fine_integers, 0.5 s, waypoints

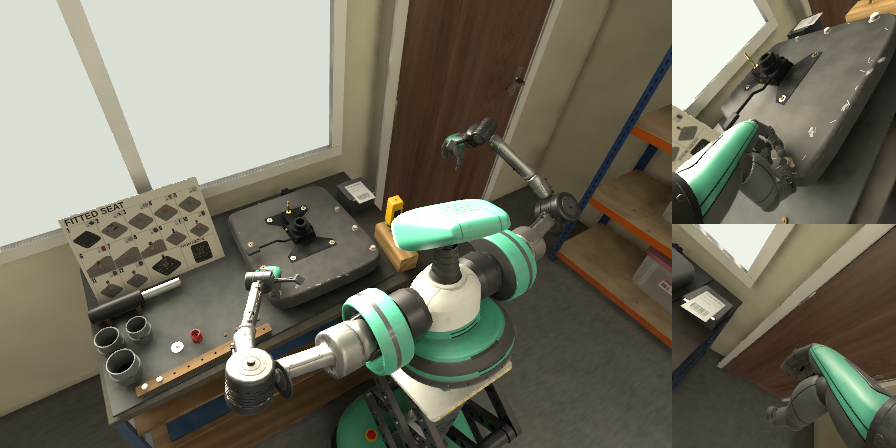R 495 -418 1054, 2 -14 -99, 99 -13 4, 55, tips 15 12 125, 21 82 126, 4 82 126, -13 83 122, -28 85 109. L 446 298 840, -3 -4 -100, -87 49 1, 4, tips 18 -33 106, 19 -59 108, 7 -45 63, -10 -43 56, -22 -41 51. Base. Camera -296 559 1914, 60 -38 -71, -52 -85 2
49477,-41797,105419,22762,19834,-1107,5531,1493,1187,12463,2088,8226,12555,381,8210,12566,-1251,8256,12159,-2772,8468,10938,44646,29811,84039,15647,-26666,341,408,1828,-3277,10643,1937,-5883,10790,674,-4486,6295,-1025,-4258,5624,-2177,-4145,5119,0,0,0

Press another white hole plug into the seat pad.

49558,-41799,105429,22717,19794,-1093,5558,1506,1116,12464,2084,8246,12556,384,8228,12569,-1248,8275,12160,-2763,8475,10935,44646,29811,82839,15606,-26604,291,0,1994,-5076,9662,2159,-4188,9781,675,-4494,6295,-1061,-4213,5575,-2135,-4142,5117,0,47,0
